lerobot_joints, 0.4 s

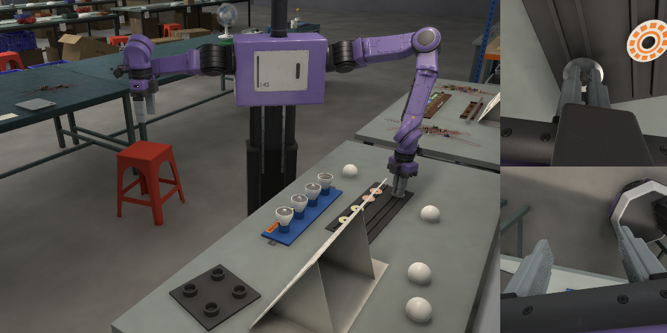R joints 119 111 83 126 -28 -146 -2, 310 -470 327, 0 0 -100, -97 24 0, 75. L joints 127 60 3 113 -81 -41 -17, 370 399 33, -1 0 -100, -92 -40 0, 11. Torso joints 835. Base. Camera 1653 -230 770, -90 7 -43, 8 100 -1
{"right_j1.pos": 118.9, "right_j2.pos": 111.4, "right_j3.pos": 82.6, "right_j4.pos": 126.2, "right_j5.pos": -28.3, "right_j6.pos": -145.9, "right_j7.pos": -1.6, "right_grip.pos": 79, "left_j1.pos": 127.5, "left_j2.pos": 60.2, "left_j3.pos": 3.4, "left_j4.pos": 112.7, "left_j5.pos": -80.6, "left_j6.pos": -40.9, "left_j7.pos": -17.1, "left_grip.pos": 11, "t1.pos": 835.2, "forward.pos": 0.0, "left.pos": 0.0, "turn_left.pos": 0.0}

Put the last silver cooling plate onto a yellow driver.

{"right_j1.pos": 119.1, "right_j2.pos": 111.5, "right_j3.pos": 82.2, "right_j4.pos": 126.1, "right_j5.pos": -28.7, "right_j6.pos": -145.7, "right_j7.pos": -1.9, "right_grip.pos": 79, "left_j1.pos": 139.3, "left_j2.pos": 57.7, "left_j3.pos": -0.7, "left_j4.pos": 121.4, "left_j5.pos": -77.5, "left_j6.pos": -45.9, "left_j7.pos": -11.2, "left_grip.pos": 8, "t1.pos": 836.1, "forward.pos": 0.0, "left.pos": 0.0, "turn_left.pos": 0.0}
